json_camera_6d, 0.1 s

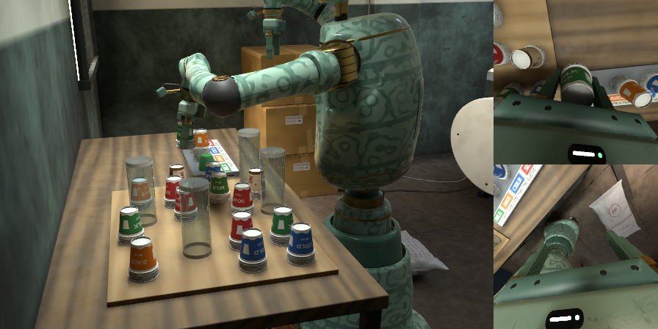R 94 -396 1803, 2 95 31, 26 -31 92, 110. L -177 -70 1466, -16 93 32, 8 -31 95, 55. Base. Camera 519, -2 -95 -31
{"right": {"position": [0.094, -0.396, 1.803], "rotation": [-0.966, -0.063, 0.250, 0.257, -0.309, 0.916], "gripper": 0.110}, "left": {"position": [-0.177, -0.070, 1.466], "rotation": [-0.984, -0.178, 0.021, 0.077, -0.313, 0.947], "gripper": 0.055}, "base": [0.000, 0.000, 0.000]}

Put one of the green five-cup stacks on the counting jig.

{"right": {"position": [0.095, -0.397, 1.803], "rotation": [-0.966, -0.064, 0.249, 0.257, -0.309, 0.916], "gripper": 0.110}, "left": {"position": [-0.146, -0.079, 1.501], "rotation": [-0.972, -0.203, 0.120, 0.181, -0.314, 0.932], "gripper": 0.053}, "base": [0.000, 0.000, -0.001]}
